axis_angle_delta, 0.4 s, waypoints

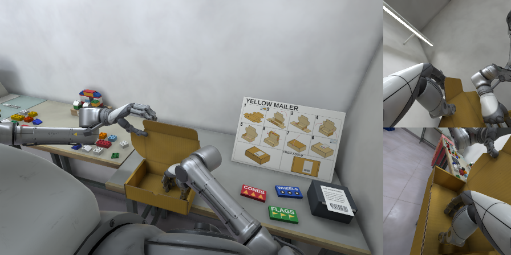R 557 -65 818, 0 0 -100, 42 91 0, 49, tips 13 18 134, 25 83 135, 6 84 135, -12 84 132. L 628 67 1029, 5 -88 -47, -8 46 -88, 49, tips 14 -20 134, 24 -86 135, 6 -84 135, -12 -84 132. Base. Camera 4 -243 1437, 84 20 -50, 26 -96 6

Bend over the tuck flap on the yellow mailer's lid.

right position: -0.1 -0.1 -1.2; rotation: -0.21 0.98 -0.04 0.3; gripper: 3.3; thumb: 0.0 0.5 0.0; index: 0.0 -0.1 0.0; middle: 0.0 -0.2 0.0; ring: 0.0 0.0 0.0
left position: -0.9 -0.1 -1.5; rotation: 0.10 -0.95 -0.31 17.7; gripper: 5.0; thumb: -0.1 0.3 0.0; index: 0.2 0.4 0.0; middle: 0.0 0.0 0.0; ring: 0.0 0.0 0.0
base: 0.0 0.0 0.0
